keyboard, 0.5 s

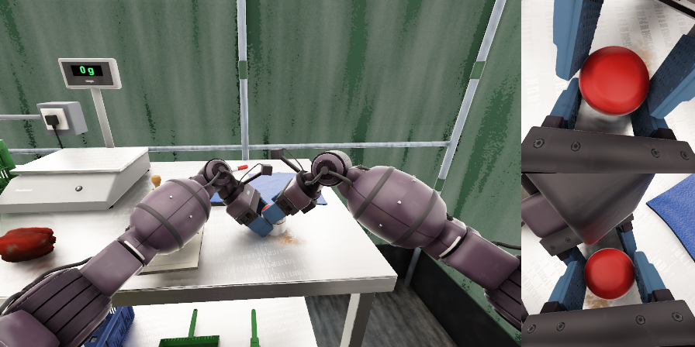R 36 303 495, -65 72 25, 37 1 93, 60. L 14 343 498, 72 68 -8, -12 0 -99, 61. Camera 365, 0 39 92, 100 0 0

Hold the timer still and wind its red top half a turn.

R> e7 z15 L> x5
